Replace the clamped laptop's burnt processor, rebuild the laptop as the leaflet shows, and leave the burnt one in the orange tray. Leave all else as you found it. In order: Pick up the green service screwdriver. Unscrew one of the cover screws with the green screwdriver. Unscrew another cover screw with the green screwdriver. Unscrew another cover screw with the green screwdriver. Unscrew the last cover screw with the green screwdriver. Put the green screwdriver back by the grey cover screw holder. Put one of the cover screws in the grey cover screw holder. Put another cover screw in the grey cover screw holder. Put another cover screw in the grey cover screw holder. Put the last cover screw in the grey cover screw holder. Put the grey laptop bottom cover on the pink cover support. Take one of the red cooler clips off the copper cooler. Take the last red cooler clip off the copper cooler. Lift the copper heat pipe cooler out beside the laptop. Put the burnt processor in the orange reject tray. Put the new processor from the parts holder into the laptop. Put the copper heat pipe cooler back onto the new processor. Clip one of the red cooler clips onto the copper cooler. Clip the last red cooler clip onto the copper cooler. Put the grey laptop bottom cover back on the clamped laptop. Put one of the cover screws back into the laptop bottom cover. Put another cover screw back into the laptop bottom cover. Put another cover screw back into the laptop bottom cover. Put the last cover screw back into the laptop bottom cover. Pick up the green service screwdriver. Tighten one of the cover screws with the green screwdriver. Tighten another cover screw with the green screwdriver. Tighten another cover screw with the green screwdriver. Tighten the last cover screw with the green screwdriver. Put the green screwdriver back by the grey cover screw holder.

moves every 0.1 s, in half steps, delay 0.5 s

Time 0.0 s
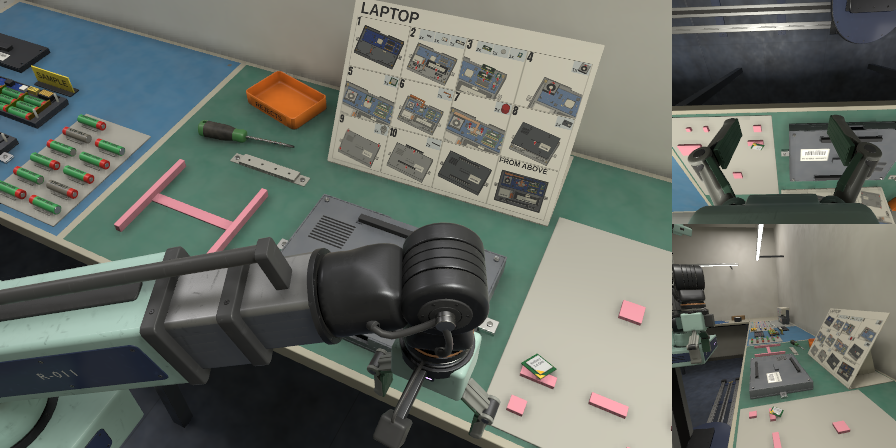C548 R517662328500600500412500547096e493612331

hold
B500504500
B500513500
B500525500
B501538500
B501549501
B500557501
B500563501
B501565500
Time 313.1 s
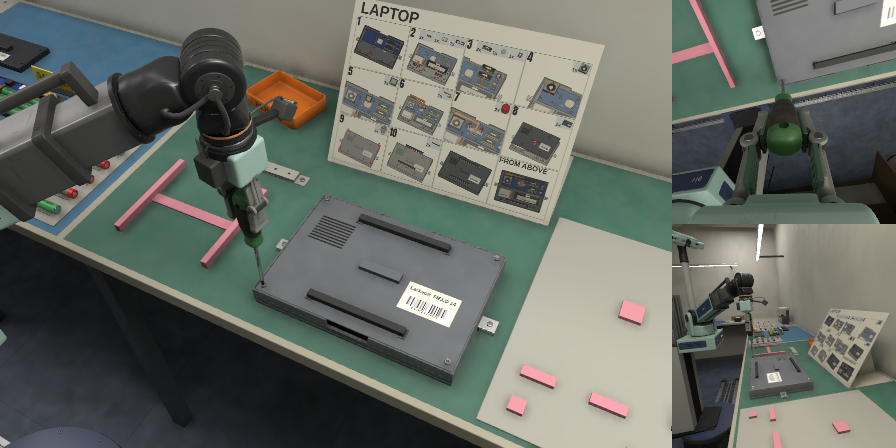C548 R462655397500600500577500436031e439606393

R500500504500334500500
R500500504500332500500
R498500504500332500500
R498500504500332500500
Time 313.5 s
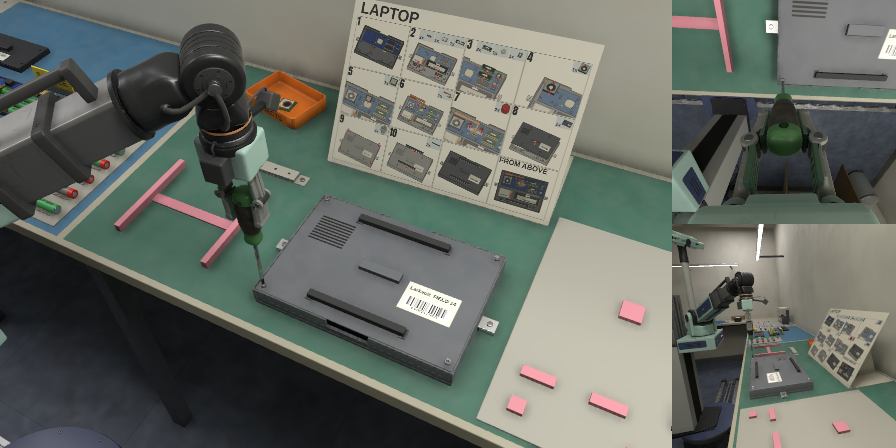C548 R462654397500600500595500469031e439605393

R497500503500332500500
R497500503500332500500
R497498501500332500500
R496498500500332500500
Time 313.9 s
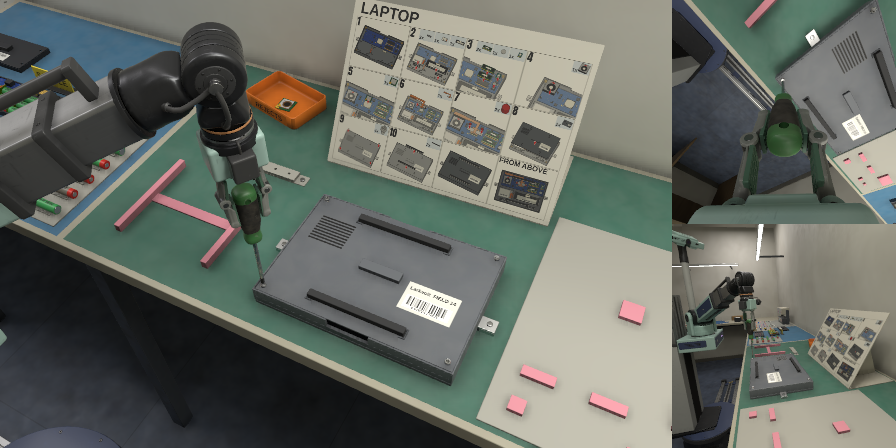C548 R462654398500600500590500544031e439605393

R496498500498334499500
R496500498498334499500
R496500498500332500500
R497500497500332500500
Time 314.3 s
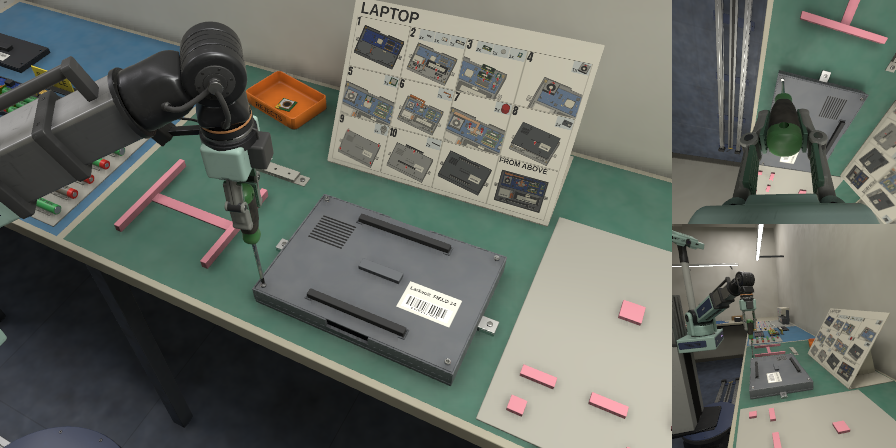C548 R462654398500600500522500598031e439605394

R497500497500332500500
R497500497500332500500
R500500496500332500500
R500500496500332500500
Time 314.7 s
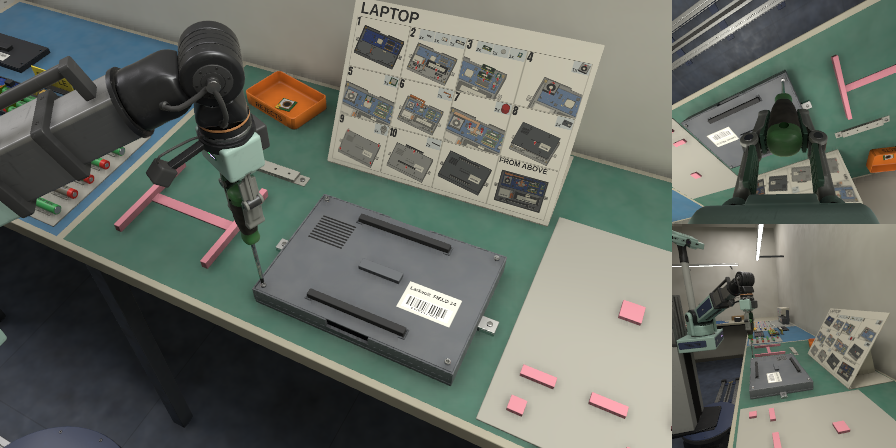C548 R461654398500600500430500571031e438605394

R502500496500340500500
R501506498500382500500
R501512498500430500500
hold
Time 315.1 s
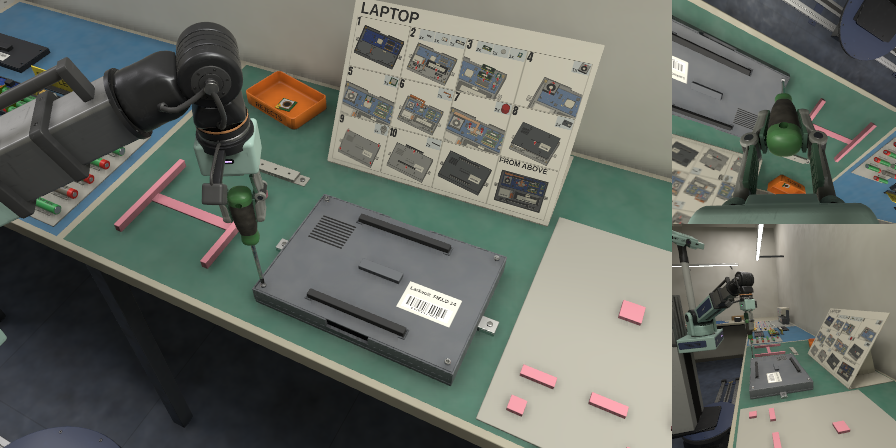C548 R461654398500600500401500490031e438605393

R500508500
hold
hold
hold
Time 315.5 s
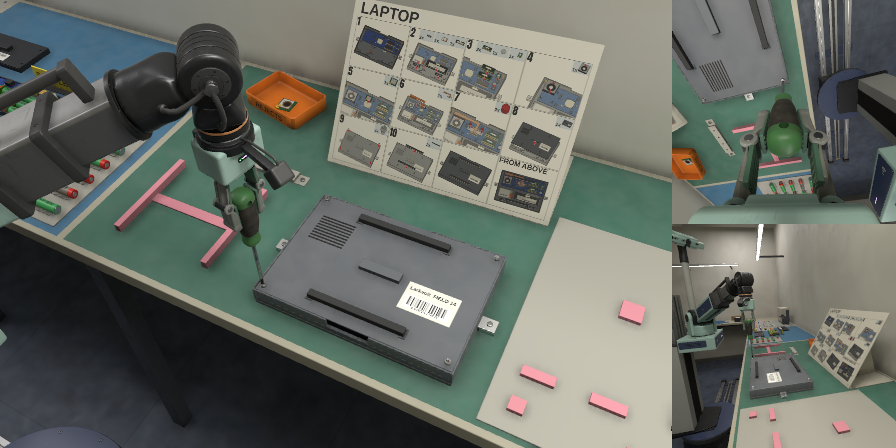C548 R461654397500600500441500419031e438605393

R500506500500536500500
R499506502500574500500
R499504502500604500500
R499504502500618500500
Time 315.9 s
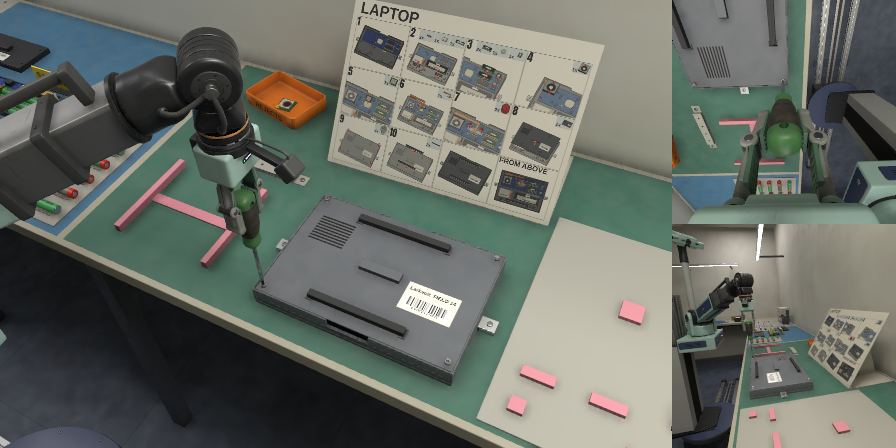C548 R461655397500600500452500412031e438606393

R501504503500622500500
R501504503500626500500
R501504503500626500500
R501504503500624500500
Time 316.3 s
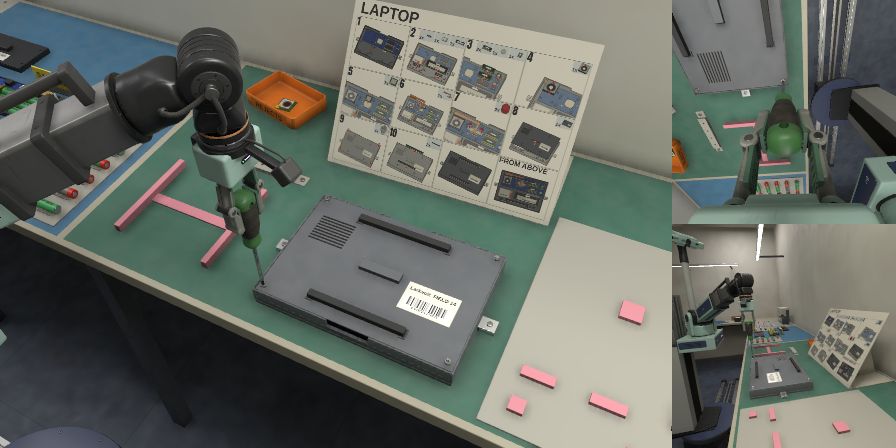C548 R461655397500600500446500416031e438606393

R500500500500470500500
hold
hold
R501500498500446500500
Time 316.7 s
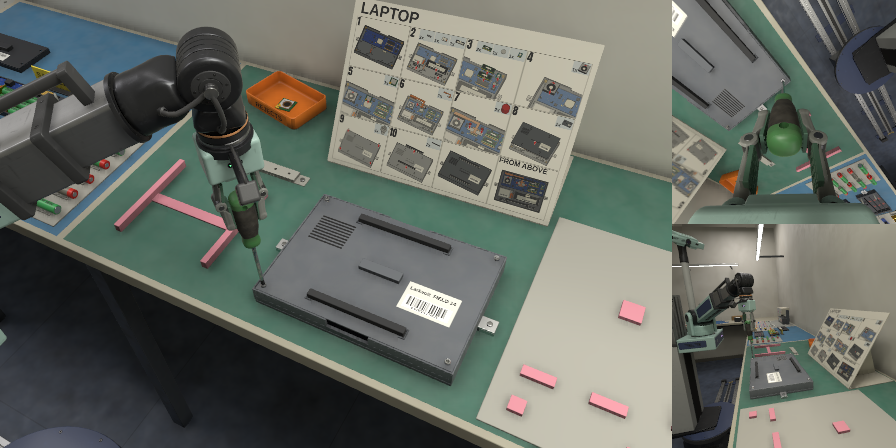C548 R461655398500600500405500468031e438606393

hold
hold
R500500500
R500498500500496500500
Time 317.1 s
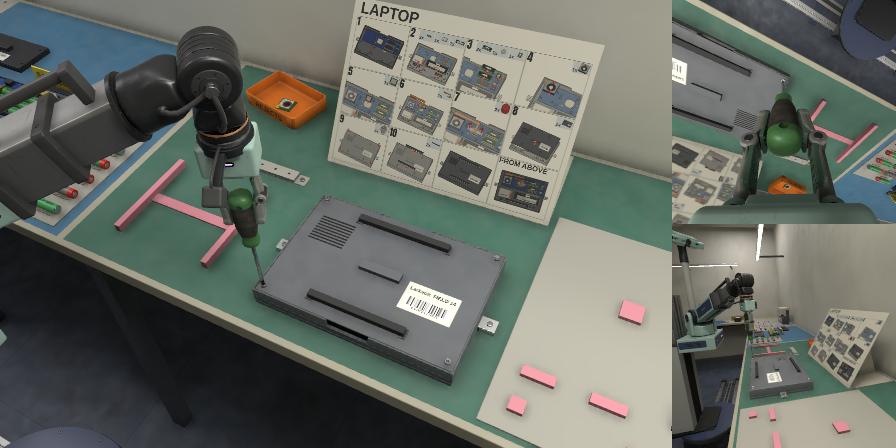C548 R461655398500600500400500502031e438606393

R500494500500492500500
R500490500500490500500
R499482502
R506474496498492499500
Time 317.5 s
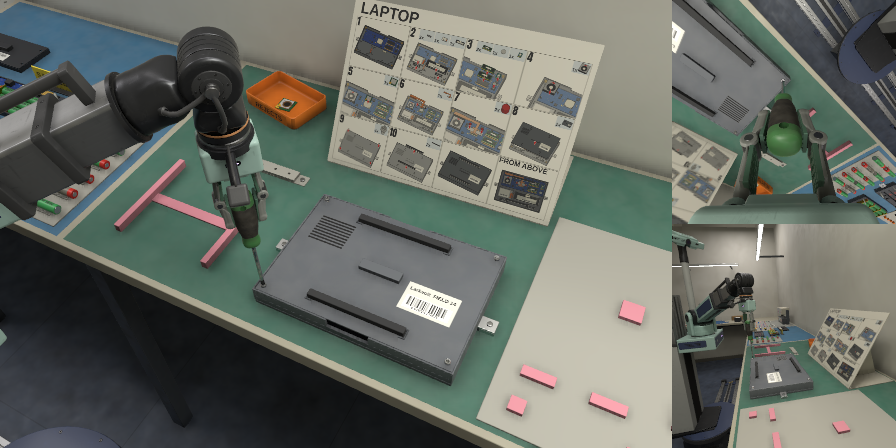C548 R461655398500600500404500472031e438606393

R522468488500486500500
R543464475501480498500
R564462462500476496500
R584460455497474492500
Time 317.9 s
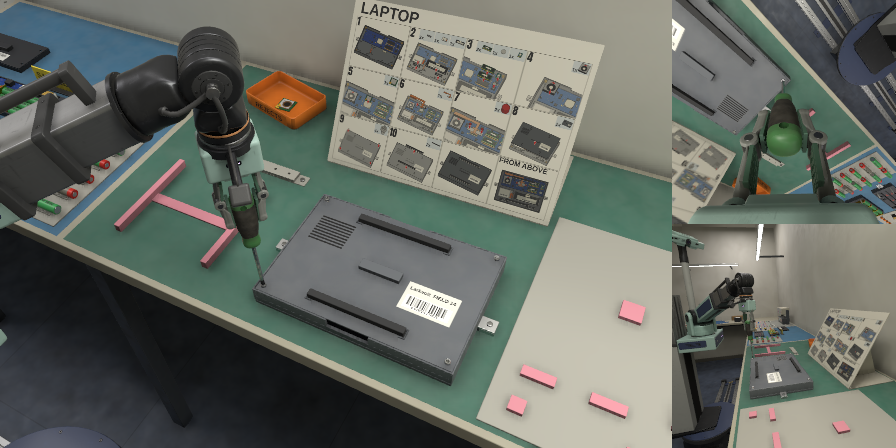C548 R461655398500600500404500470031e438606393

R593486450497476497500
R601502445498476499500
R608502439500476500500
R616500436500476500500
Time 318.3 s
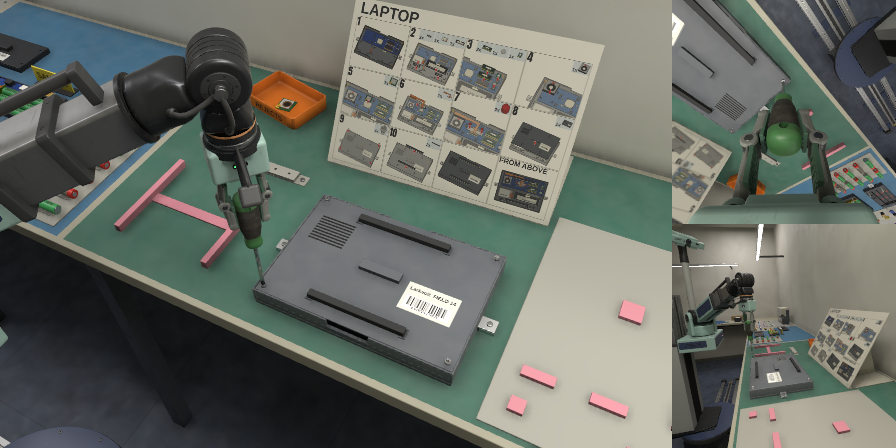C548 R463655397497600501406498465031e441606392

R621500434500476500500
R622500432500476500500
R622500432500476500500
R618500435500476500500
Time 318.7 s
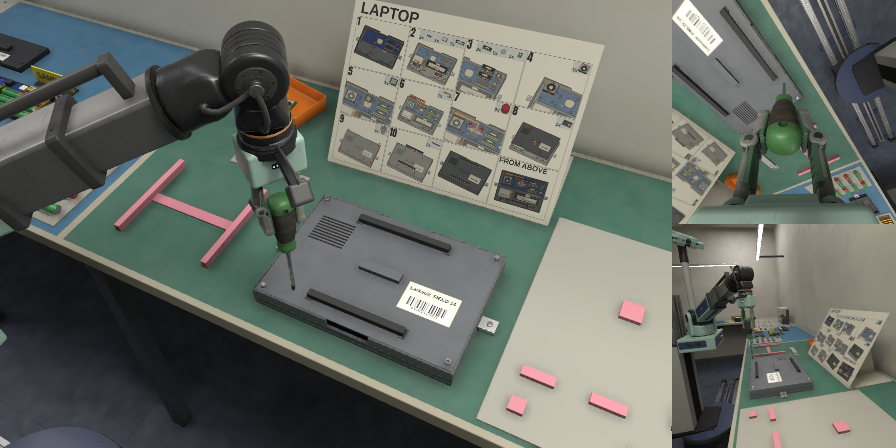C548 R475650390500600500411500454031e453601387

R615500438498476499500
R607500441498476499500
R599502444498476499500
R588506450501476498500
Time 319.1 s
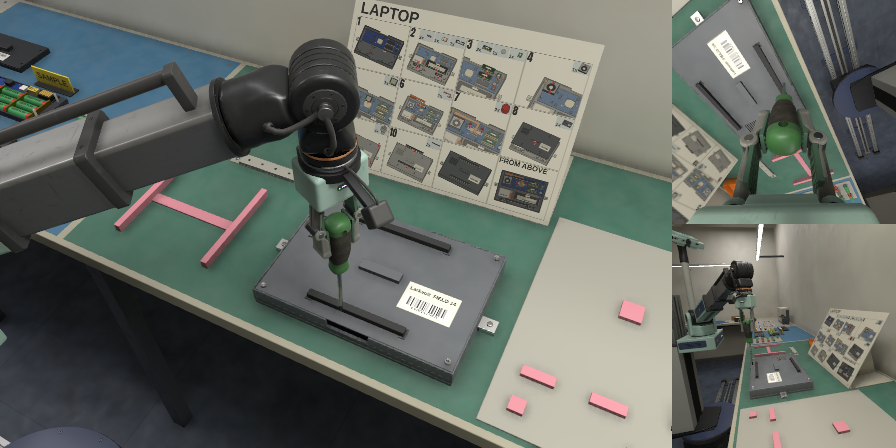C548 R495650379500600500419500441031e471600378

R576512458501476498500
R557516467501478498500
R534512480
hold
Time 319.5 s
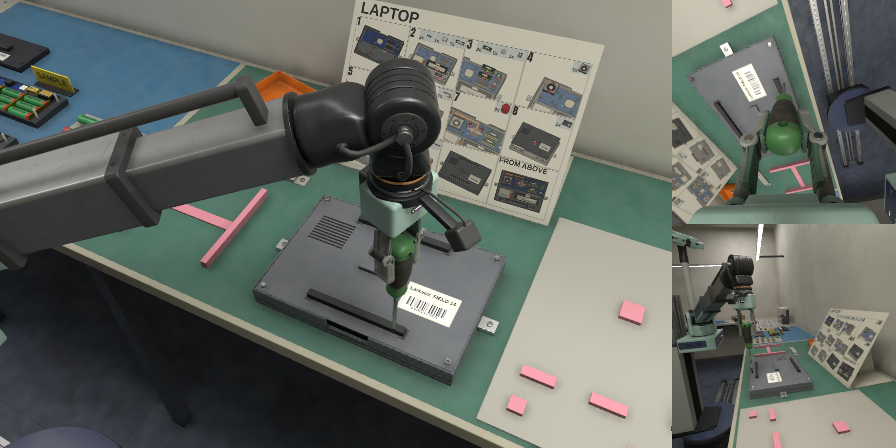C548 R511650370500600500426500432031e489600370

hold
hold
hold
hold
